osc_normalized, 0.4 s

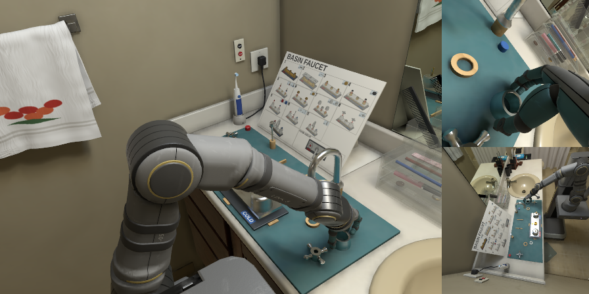R 36 -440 31, 0 0 -100, 17 -99 0, 53, tips 13 7 104, 20 72 105, 6 72 105. Base. Camera -302 -14 630, 77 -35 -54, -47 -87 -11

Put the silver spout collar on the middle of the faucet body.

[0.000, 0.000, 0.000, 0.000, 0.000, 0.000, -0.06, 0.000, 0.033, 0.000, 0.000, -0.030, 0.000, 0.000, -0.031, 0.000, 0.000, 0.000, 0.000]
